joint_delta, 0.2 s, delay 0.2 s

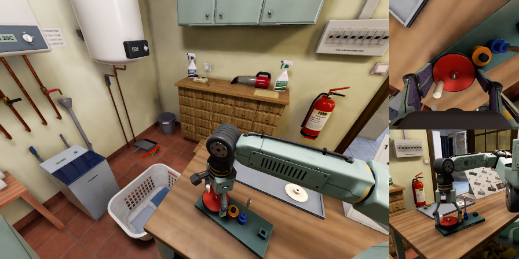R joints 50 105 -75 138 111 -89 135, 511 115 885, 1 0 -100, -71 -70 0, 91. Torso joints 607. Base. Camera 233 43 1354, 72 40 -57, 49 -87 0

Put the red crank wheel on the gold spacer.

R498499497501497502502494
